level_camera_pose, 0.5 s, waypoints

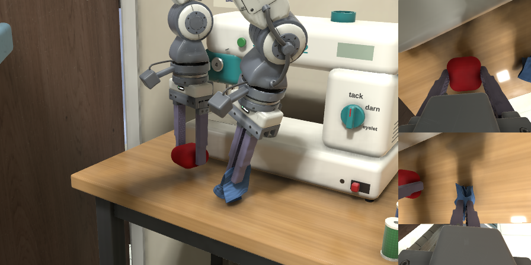R 61 329 742, -19 95 25, 57 31 -76, 4. L -13 344 864, 1 100 0, 60 0 -80, 52. Camera 1148, 0 33 94, 100 -1 0
R515582436481595525557531424004 L497586466501600500560500420052

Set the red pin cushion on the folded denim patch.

R517586436500600501560501420003 L497586466500600500560500420051
